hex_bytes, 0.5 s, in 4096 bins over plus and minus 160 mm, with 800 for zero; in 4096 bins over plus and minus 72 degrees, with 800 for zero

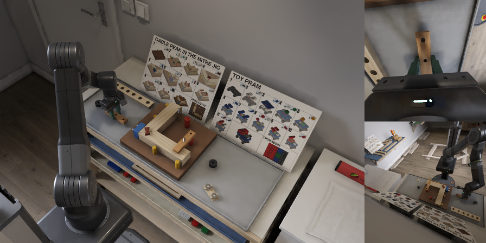R -322 1186 1076, 0 100 0, -60 0 -80, 29. Base. Camera 1226, 0 75 66, 100 0 0

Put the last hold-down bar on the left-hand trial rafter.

ADD66B405800800800FF2800800800
